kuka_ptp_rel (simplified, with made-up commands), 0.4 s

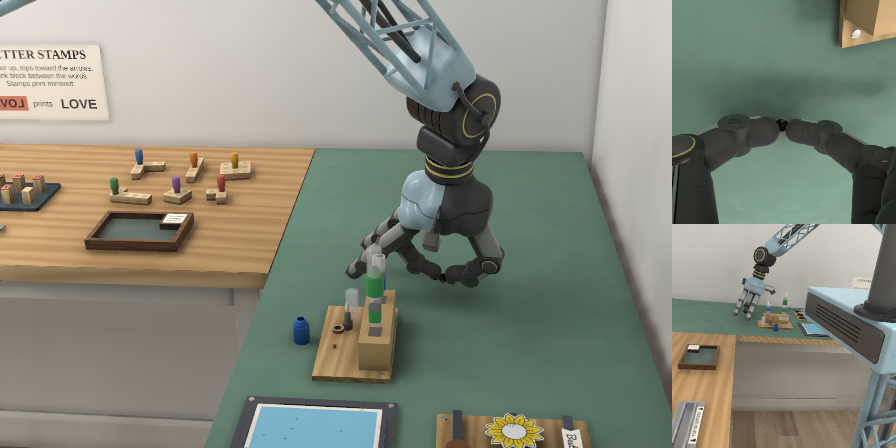R joints 12 62 38 88 -33 37 -120, 790 232 28, 2 25 -97, -90 42 9, 5, tips 0 -17 158, 30 114 166, 0 12 161, -30 113 167. Torso joints 530. Camera 572 -835 630, 7 90 -43, 100 -9 -3

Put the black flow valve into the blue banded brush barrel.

PTP_REL {A1 0.06, A2 -0.16, A3 0.10, A4 0.04, A5 0.07, A6 0.15, A7 -0.02}
GRIP(0.0)
SET_index({index_x 0.0, index_y -3.8, index_z 1.1})
